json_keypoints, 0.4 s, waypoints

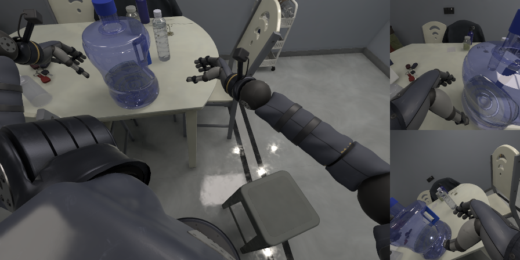R 469 352 953, -36 88 -32, 93 38 1, 67, tips 15 6 125, 21 88 126, 4 88 125, -12 89 122, -28 90 109. L 261 672 940, 51 -23 -83, -40 -92 1, 90, tips 15 6 125, 21 -99 125, 4 -99 125, -12 -99 121, -28 -99 105. Camera 105 46 1314, 43 36 -82, 64 -77 0
{"right": {"points": [512.4, 246.6, 991.0, 429.2, 335.4, 952.3, 509.7, 368.4, 952.8], "thumb": [15.0, 5.9, 124.7], "index": [20.7, 88.0, 125.8], "middle": [4.2, 87.8, 125.3], "ring": [-12.3, 88.5, 121.6], "little": [-27.8, 90.2, 108.9]}, "left": {"points": [200.5, 699.8, 1039.3, 239.4, 621.8, 940.2, 283.5, 722.3, 939.3], "thumb": [15.0, 5.8, 124.6], "index": [20.9, -99.0, 125.4], "middle": [4.1, -98.9, 125.4], "ring": [-12.5, -99.3, 121.4], "little": [-28.1, -99.1, 104.9]}}

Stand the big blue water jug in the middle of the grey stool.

{"right": {"points": [512.6, 246.4, 991.0, 429.4, 335.2, 952.4, 510.1, 368.2, 952.8], "thumb": [15.2, 5.6, 124.7], "index": [20.6, 88.2, 125.8], "middle": [4.2, 88.0, 125.3], "ring": [-12.3, 88.3, 121.6], "little": [-27.7, 90.2, 109.3]}, "left": {"points": [225.0, 690.4, 992.6, 266.4, 612.1, 894.9, 310.1, 712.5, 894.3], "thumb": [15.1, 5.7, 124.6], "index": [20.9, -98.5, 125.5], "middle": [4.2, -98.8, 125.3], "ring": [-12.4, -99.5, 121.4]}}
